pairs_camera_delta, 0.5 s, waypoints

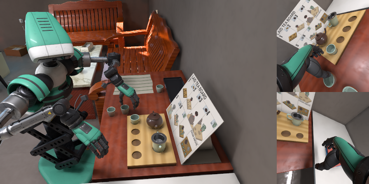R -173 227 799, 6 81 59, 90 22 -39, 74, tips 15 2 125, 21 91 126, 4 91 125, -12 92 121, -27 93 108. L -60 78 1163, 6 83 55, -89 -21 40, 74, tips 15 -2 125, 22 -92 126, 4 -91 126, -12 -92 122, -28 -92 108. Base. Camera 803, -4 -84 -55

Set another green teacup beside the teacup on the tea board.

R: position x=+0 y=+0 z=+0 rotation rx=-0.1 ry=+0.0 rz=+0.0 grip=-1 thumb thumb_x=+0 thumb_y=+0 thumb_z=+0 index index_x=+0 index_y=+0 index_z=+0 middle middle_x=+0 middle_y=+1 middle_z=+0 ring ring_x=+0 ring_y=+0 ring_z=+0 little little_x=+0 little_y=+0 little_z=+0 | L: position x=-26 y=-8 z=+53 rotation rx=-0.1 ry=-0.6 rz=+0.2 grip=+1 thumb thumb_x=+0 thumb_y=+0 thumb_z=+0 index index_x=+0 index_y=+0 index_z=+0 middle middle_x=+0 middle_y=+0 middle_z=+0 ring ring_x=+0 ring_y=+0 ring_z=+0 little little_x=+0 little_y=-1 little_z=-1 | base forward=+0 left=+0 turn_left=+0.0
